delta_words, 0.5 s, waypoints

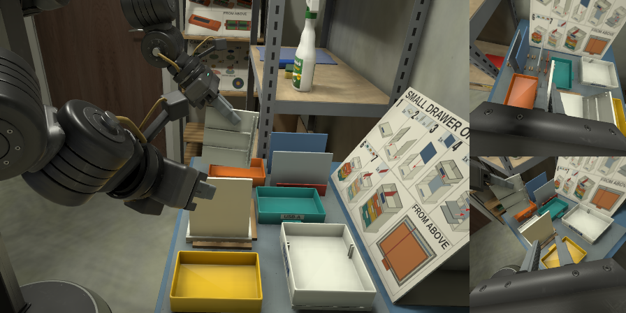R -44 269 417, 44 59 68, 84 0 -54, 30. L 10 271 705, 71 70 0, -3 3 -100, 4. Base. Camera 1332, 2 46 89, 100 -4 0

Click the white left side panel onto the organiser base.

R right 0 L left 17 down 25 near 24 tipnear 2 ccw 2 tipright 2 close 4
